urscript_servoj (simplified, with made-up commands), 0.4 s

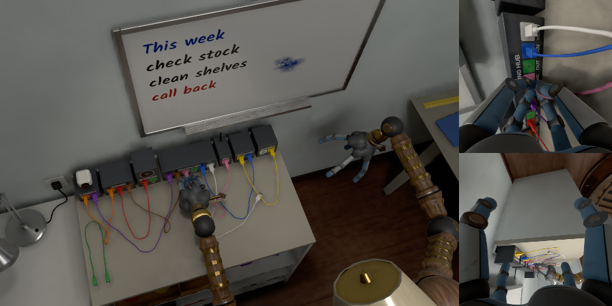R joints 60 57 -68 77 81 -91 -115, 742 -405 95, 9 49 -86, -59 73 35, 195, tips 0 -110 179, 109 0 179, 0 109 179, -109 0 179. L joints -10 9 10 100 -2 -45 45, 844 226 46, 89 0 -45, -32 -71 -63, 1, tips 0 9 181, 11 2 177, -1 -12 178, -11 1 180. Torso joints 297. Base. Camera 67 357 1755, 44 -17 -88, -29 -96 4
right: servoj([1.0505, 1.0016, -1.1808, 1.3448, 1.4175, -1.5928, -2.0110])
right: rq_move(0)
right: set_thumb([0.000, -0.110, 0.179])
right: set_index([0.109, 0.000, 0.179])
right: set_middle([0.000, 0.109, 0.179])
right: set_ring([-0.109, 0.000, 0.179])
left: servoj([-0.1782, 0.1501, 0.1699, 1.7535, -0.0277, -0.7932, 0.7900])
left: rq_move(253)
left: set_thumb([0.000, 0.009, 0.181])
left: set_index([0.011, 0.002, 0.177])
left: set_middle([-0.001, -0.012, 0.178])
left: set_ring([-0.011, 0.001, 0.180])
set_torso([0.297])
set_base([0.000, 0.000, 0.0000])

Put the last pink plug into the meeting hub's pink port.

right: servoj([1.0479, 1.0027, -1.1805, 1.3408, 1.4179, -1.5925, -2.0118])
left: servoj([-0.1758, 0.1761, 0.1704, 1.7159, -0.0276, -0.7888, 0.7846])
left: rq_move(255)
left: set_thumb([0.000, -0.012, 0.169])
left: set_index([-0.009, 0.000, 0.164])
left: set_middle([0.000, 0.010, 0.165])
left: set_ring([0.014, 0.001, 0.163])
